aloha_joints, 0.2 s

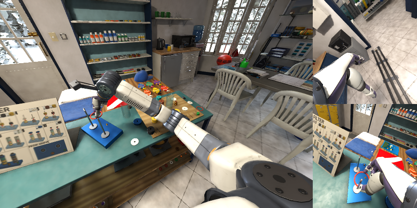R joints 65 12 -45 93 43 -88 57, 616 40 211, -4 38 -93, 99 11 0, 26, tips 15 18 125, 15 72 126, 6 45 63, -10 43 56, -22 42 51. L joints 84 135 -59 105 67 -98 61, 100 731 304, 0 0 -100, 12 -99 0, 96, tips 15 12 123, 21 -106 124, 4 -106 125, -13 -107 122, -28 -104 102. Torso joints 630. Base. Head -28 37. Camera 127 -41 556, 71 -38 -60, -47 -88 0
[1.458, 2.348, -1.036, 1.826, 1.162, -1.716, 1.059, 1.00, 0.015, 0.012, 0.123, 0.021, -0.106, 0.124, 0.004, -0.106, 0.125, -0.013, -0.107, 0.122, -0.028, -0.104, 0.102, 1.139, 0.202, -0.789, 1.615, 0.745, -1.540, 0.991, 0.27, 0.015, 0.018, 0.125, 0.015, 0.072, 0.126, 0.006, 0.045, 0.063, -0.010, 0.043, 0.056, -0.022, 0.042, 0.051, 0.630, 0.000, 0.000, 0.000, -0.491, 0.642]

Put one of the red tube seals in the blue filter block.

[1.458, 2.348, -1.035, 1.826, 1.163, -1.717, 1.060, 1.00, 0.015, 0.012, 0.123, 0.021, -0.106, 0.124, 0.004, -0.106, 0.125, -0.013, -0.107, 0.122, -0.028, -0.104, 0.102, 1.120, 0.208, -0.792, 1.623, 0.736, -1.524, 0.991, 0.11, 0.015, 0.025, 0.124, 0.016, 0.065, 0.124, 0.006, 0.045, 0.064, -0.010, 0.043, 0.057, -0.021, 0.042, 0.051, 0.630, 0.000, 0.000, 0.000, -0.491, 0.642]
